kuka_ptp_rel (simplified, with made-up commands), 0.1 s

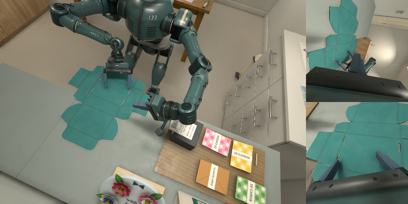R joints 101 24 -102 120 50 -69 84, 469 15 21, 64 27 -72, 39 -92 1, 110. L joints 93 33 -71 39 140 -92 15, 610 188 180, -1 -90 -43, -2 -43 90, 0. Torso joints 260. Base. Camera 873 302 741, -47 -9 -88, -37 93 10

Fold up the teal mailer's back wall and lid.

R: PTP_REL {A1 -0.46, A2 -0.03, A3 -0.27, A4 -0.12, A5 -0.59, A6 0.15, A7 0.13}
L: PTP_REL {A1 0.00, A2 -0.17, A3 -0.02, A4 -0.37, A5 -0.01, A6 -0.13, A7 -0.13}
